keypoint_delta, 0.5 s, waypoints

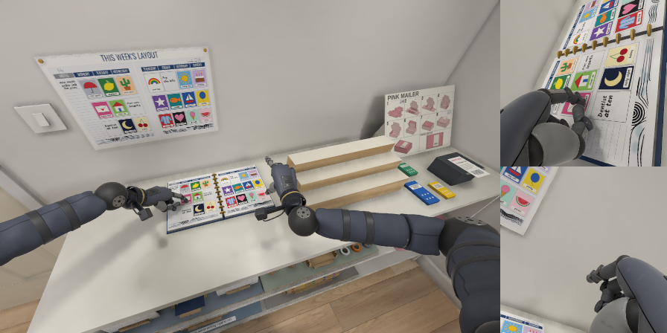R 60 467 474, -28 64 71, -1 -75 66, 71, tips 15 -12 123, 15 103 124, 6 44 74, -10 40 66, -22 39 59. L -286 587 410, 2 100 3, -55 4 -83, 0, tips 33 -78 94, 30 -111 121, 6 -41 64, -10 -37 59, -22 -38 54. Base. Head -9 42. Camera 605, 0 67 74, 100 0 0

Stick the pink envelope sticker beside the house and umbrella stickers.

R537492507501504498501498504t500500500i500502500m500500499r500500500l500500500 L503491502499501499499501499t500500500i499500500m500500500r500500500l500500501 B500500500
